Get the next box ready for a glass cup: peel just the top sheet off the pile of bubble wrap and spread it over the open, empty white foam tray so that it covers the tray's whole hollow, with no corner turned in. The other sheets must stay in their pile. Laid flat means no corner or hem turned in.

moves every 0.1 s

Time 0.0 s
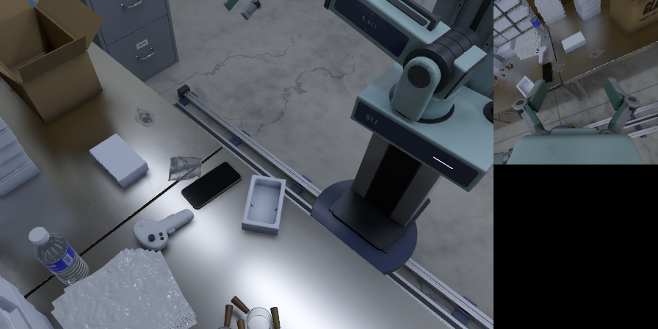C554 R493657495432550446453527584096e548632507

hold
B500503500
B500509500
B500519500
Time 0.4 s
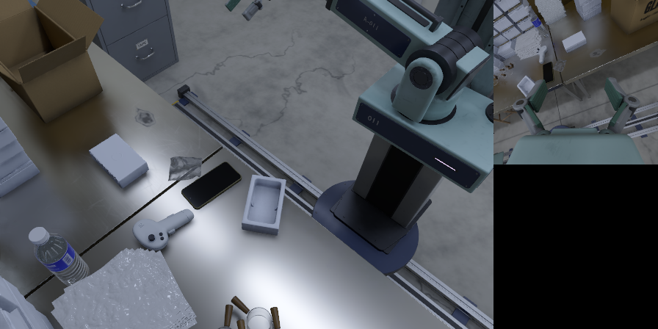C554 R494657494432550446453527584096e549632506

B500529500
B500538500
B500545500
B500552500
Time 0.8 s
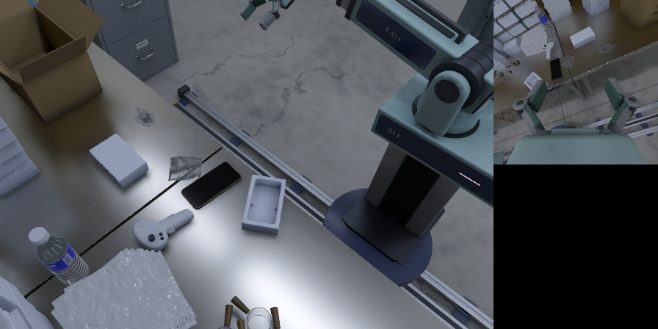C554 R507657481432550446453527584096e560632495

B500558500
B500563500
B501567500
B501569500
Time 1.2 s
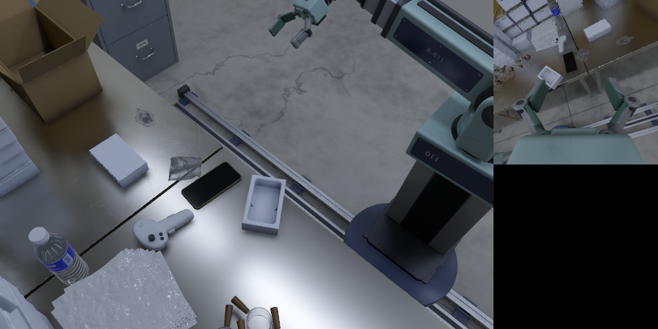C554 R527657461432550446453527584096e579632476

B500569500
B500569500
B500567500
B500564500
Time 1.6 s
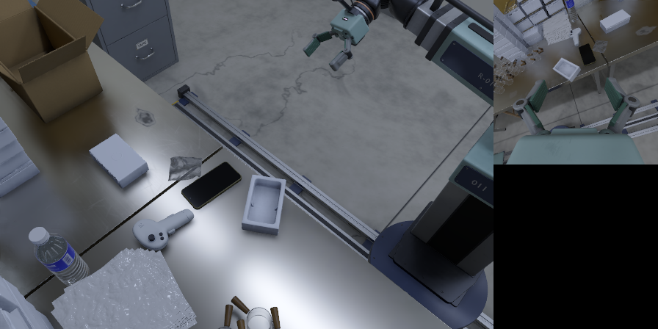C554 R548657440432550446453527584096e601632455

B500560500
B500555500
B500548500
B500540499
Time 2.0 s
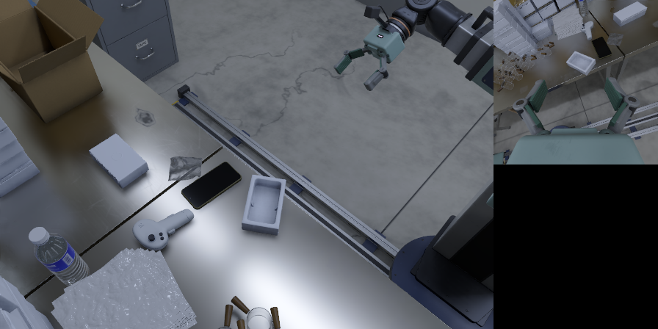C554 R563657426432550446453527584096e618632438

B500532499
B500523500
B500513501
hold
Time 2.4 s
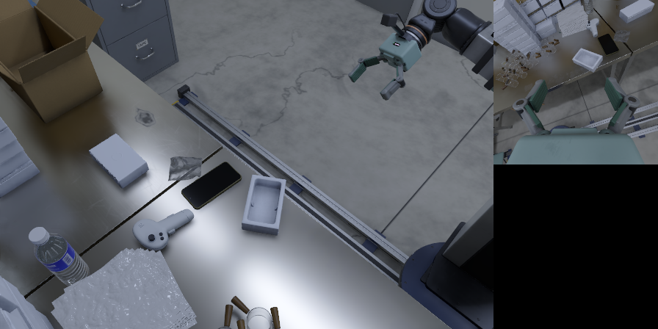C554 R571657418432550446453527584096e625632431

hold
hold
hold
hold
R496501497
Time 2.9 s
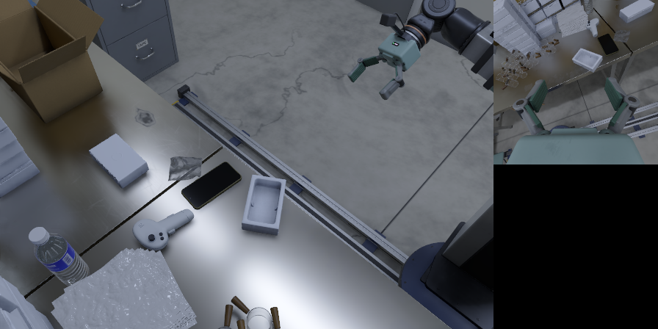C554 R570657419432550446453527584096e625632431

R491503493501500500496
R481506486502499500500
R472508479503498499493
R462511472503498499500
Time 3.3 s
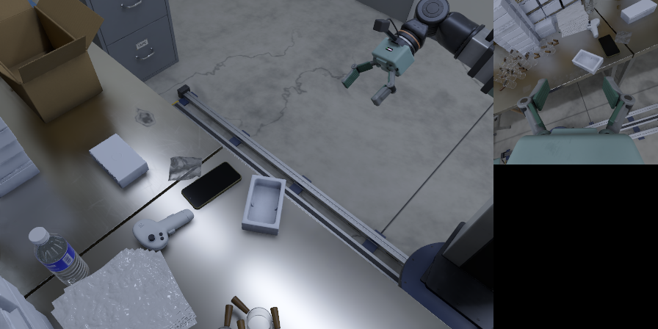C554 R565658415433551446453526584089e621633428

R455513466504498499496
R451514463504498499500
R449515462504498500496
R448515461504498500500
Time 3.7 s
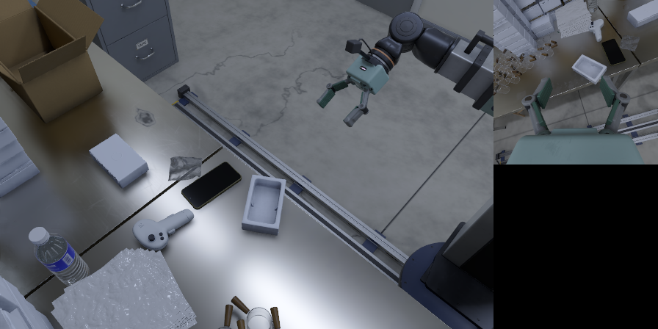C554 R549663403435555447451523584081e606635418

R448515461505498500496
R448515461505498500500
R448515462505497500496
R448515462504497500500
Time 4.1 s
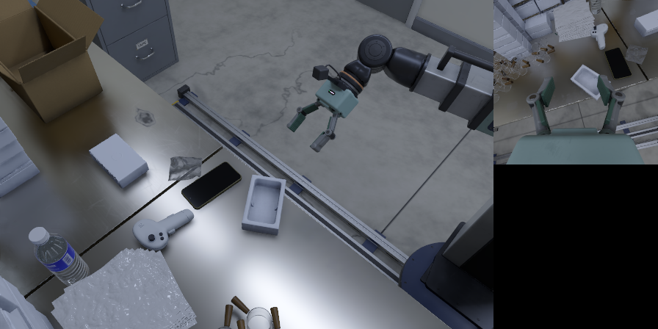C554 R532668389437558448448518584073e590638407

R448515462504498500496
R448515461504498500500
R448515461505498500496
R448515461505497500500
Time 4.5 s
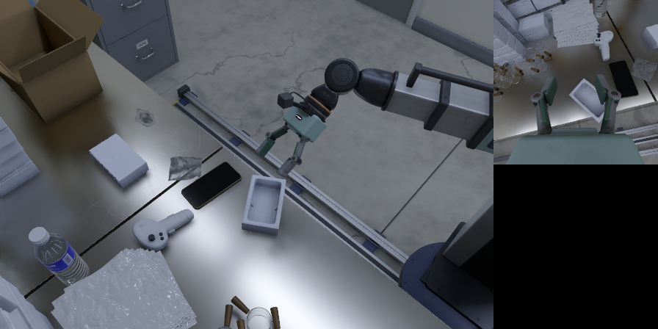C554 R514673376438560450446514583065e572640397

R448515461505497501496
R448515462504498501500
R448515462504498501496
R449515462504498501500
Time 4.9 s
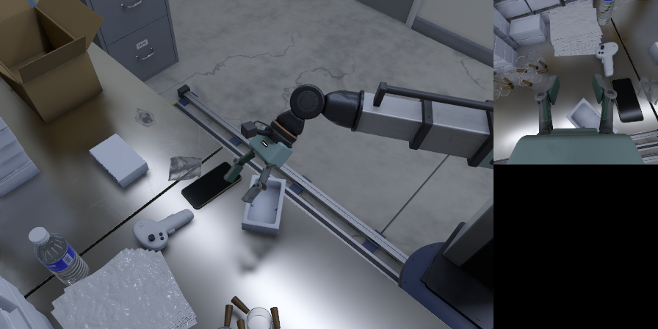C554 R496679363439563451443509582057e555644385

R449515461505497501496
R449514461505497501500
R448515461505497501494
R448516461504496501500
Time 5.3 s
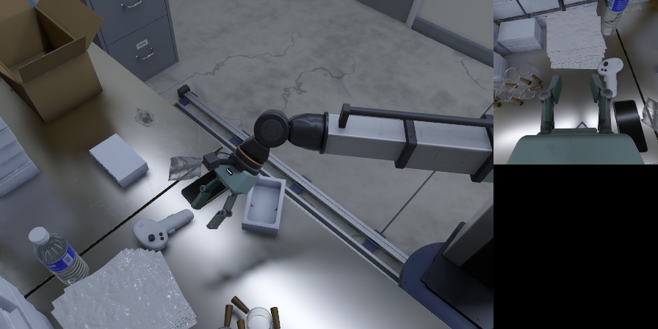C554 R481683351440565452441504580050e537647374

R449518461504495502497
R450520462503493501500
R451523462502493501500
R453527463500494501500
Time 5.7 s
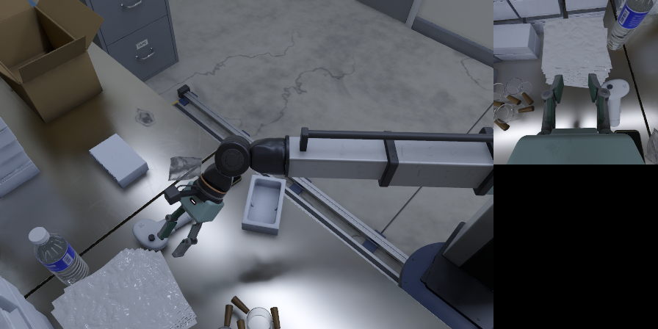C554 R461690336443566451435500576044e518652363

R457531465500495500500
R464533470
R471531475500498500500
R480526483
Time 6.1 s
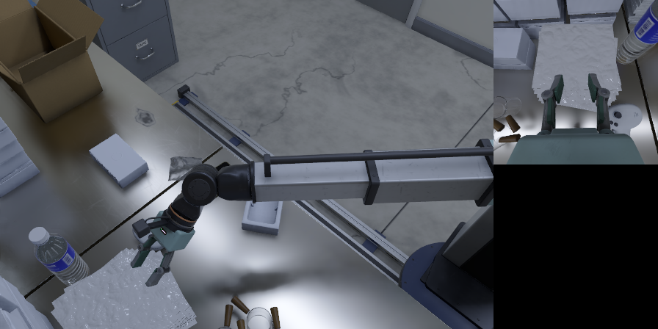C554 R449700326445566449431500573044e504662355

R488519488
R494511494
hold
hold
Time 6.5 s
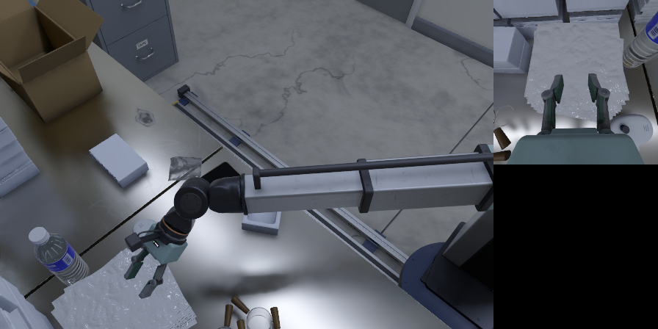C554 R445706322446566448431500572044e501666352

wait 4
R500500501
hold
hold
R500501500500501500500
R499502498
R499504497500502500500
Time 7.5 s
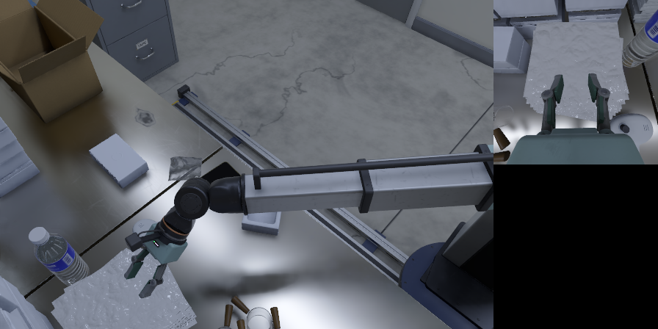C554 R445706323445566449431500573044e501666352

R499505497500503500500
R499505497
R499505497500503500500
R498505497
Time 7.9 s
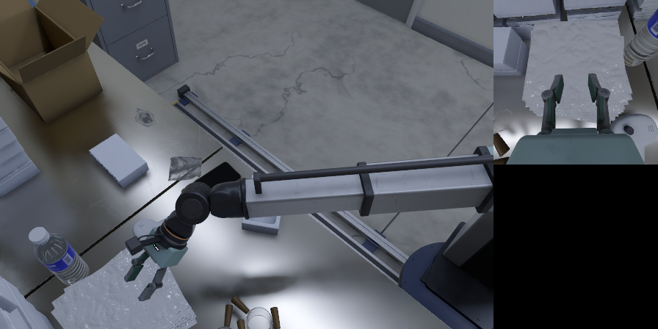C554 R444708321444566450434500575044e501668350

R499506497500502500500
R499506497500502501500
R500506498
R500506499
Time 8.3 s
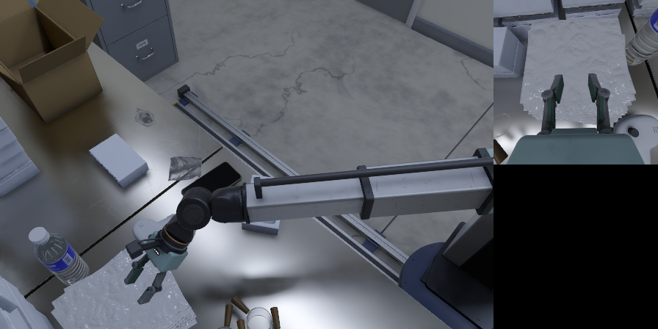C554 R444710321442566452436500576044e502670349

R500507500
R500508500
R500508500
R500499500
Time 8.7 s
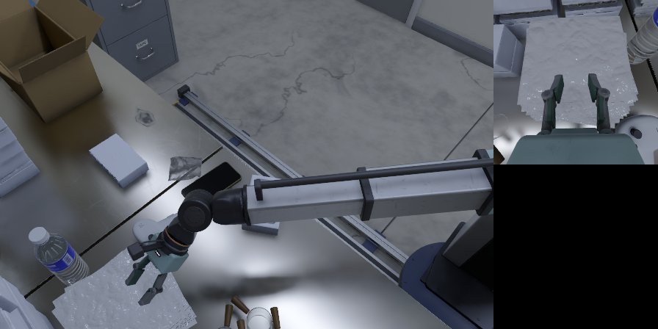C554 R444712321442565452436499577044e502672349

hold
hold
hold
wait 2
R500501500500500499490
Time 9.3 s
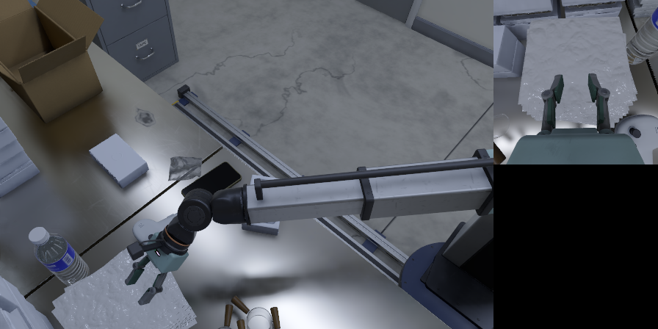C554 R444711321442565452436499577044e502671349

R500501501500500499490
R501501501500500500490
R501501501500500500490
R501501501500500500490
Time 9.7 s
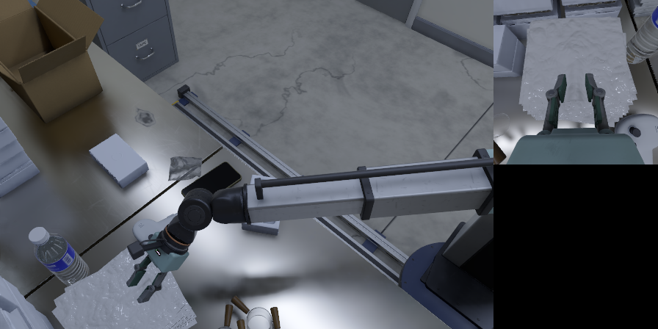C554 R444711321442566452436500577034e502671349

R501501501500500500490
R501501501500500500490
R501501501500500500490
R501501501500500500492
